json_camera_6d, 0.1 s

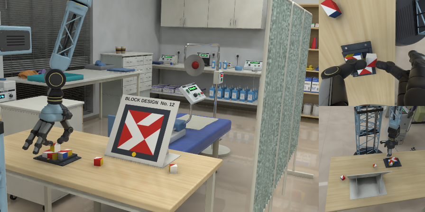R -437 159 1498, -6 98 19, -64 11 -76, 22, tips 0 -26 158, 30 106 170, 0 20 160, -30 114 166. Camera 559, 3 -98 -20
{"arm": {"position": [-0.437, 0.159, 1.498], "rotation": [0.766, 0.163, -0.621, -0.640, 0.110, -0.761], "gripper": 0.022, "thumb": [0.000, -0.026, 0.158], "index": [0.030, 0.106, 0.170], "middle": [0.000, 0.020, 0.160], "ring": [-0.030, 0.114, 0.166]}}

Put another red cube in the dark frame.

{"arm": {"position": [-0.433, 0.163, 1.517], "rotation": [0.871, 0.128, -0.475, -0.490, 0.134, -0.862], "gripper": 0.007, "thumb": [0.000, -0.022, 0.157], "index": [0.030, 0.105, 0.171], "middle": [0.000, 0.015, 0.158], "ring": [-0.030, 0.113, 0.167]}}
